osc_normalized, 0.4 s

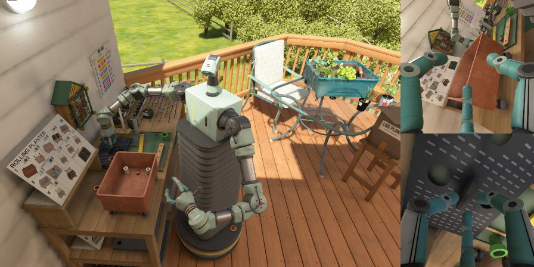R 458 -583 887, 1 0 -100, -74 67 0, 32, tips 0 -24 147, 21 12 146, -21 12 147. L 390 154 1077, -11 -99 0, -86 10 -50, 67, tips 0 42 146, 36 -21 147, -36 -21 146. Base. Camera 779 832 1999, -50 -61 -61, -78 62 1

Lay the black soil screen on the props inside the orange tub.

[0.000, 0.019, -0.201, -0.010, 0.010, 0.014, 0.58, 0.000, 0.016, 0.002, -0.007, -0.005, 0.001, 0.011, -0.007, 0.001, 0.000, 0.000, 0.000, 0.000, 0.000, 0.000, 0.05, 0.000, 0.000, 0.000, 0.000, 0.000, 0.000, 0.000, 0.000, 0.000, 0.000, 0.000, 0.000]
